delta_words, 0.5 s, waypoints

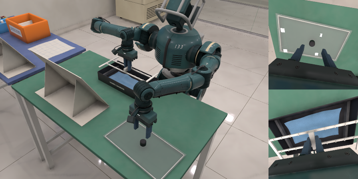R -32 687 1118, 1 100 0, -77 1 64, 15. L 39 699 639, 0 100 -1, -70 1 72, 60. Base. Camera 1649, 1 60 80, 100 -1 0

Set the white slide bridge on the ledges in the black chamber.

R left 3 down 41 away 1 tipaway 0 close 15 L right 0 B500500500
